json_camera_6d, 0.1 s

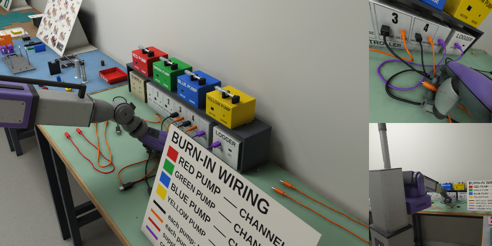R -84 105 1264, 0 71 71, 100 4 -4, 4, tips 18 32 104, 18 64 104, 6 37 87, -9 32 78, -18 32 70. Base. Camera 1530, -1 -86 -51
{"arm": {"position": [-0.084, 0.105, 1.264], "rotation": [0.056, -0.704, 0.708, 0.998, 0.040, -0.039], "gripper": 0.004, "thumb": [0.018, 0.032, 0.104], "index": [0.018, 0.064, 0.104], "middle": [0.006, 0.037, 0.087], "ring": [-0.009, 0.032, 0.078], "little": [-0.018, 0.032, 0.070]}, "base": [0.000, 0.000, 0.000]}

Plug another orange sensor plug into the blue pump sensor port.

{"arm": {"position": [-0.085, 0.107, 1.266], "rotation": [0.058, -0.704, 0.708, 0.998, 0.043, -0.039], "gripper": 0.000, "thumb": [0.018, 0.037, 0.104], "index": [0.018, 0.061, 0.105], "middle": [0.006, 0.036, 0.087], "ring": [-0.009, 0.032, 0.078], "little": [-0.018, 0.032, 0.070]}, "base": [0.000, 0.000, 0.000]}
